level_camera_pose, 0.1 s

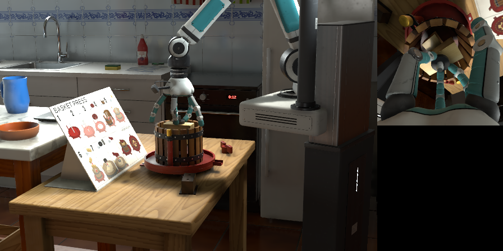R -41 400 1826, -2 100 2, 31 -1 95, 35, tips 0 -25 147, 89 -29 145, 16 22 147, -14 21 146, -89 -29 145. Base. Camera 578, 0 23 97, 100 2 0
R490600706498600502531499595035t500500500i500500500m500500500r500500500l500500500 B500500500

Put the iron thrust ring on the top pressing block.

R490600706498600502531499595034t500499500m500501500r500501500l499499500
